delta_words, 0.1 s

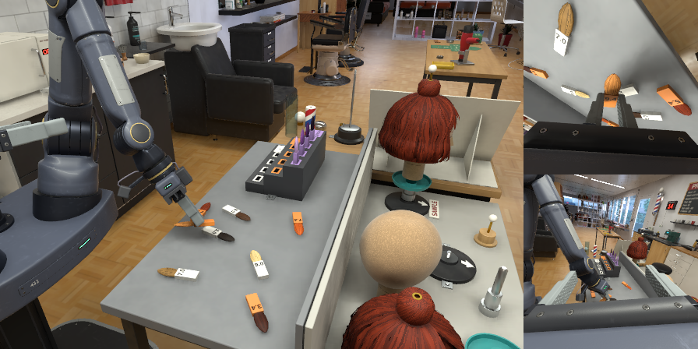R -327 201 524, 62 7 78, 77 -24 -59, 110. L -154 497 718, 54 83 -13, -24 30 92, 21. Base. Camera 559, -1 48 88, 100 2 0

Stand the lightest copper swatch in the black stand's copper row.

R right 0 tipaway 0 L right 11 up 9 away 15 tipnear 6 ccw 6 tipleft 1 close 20 B500500500
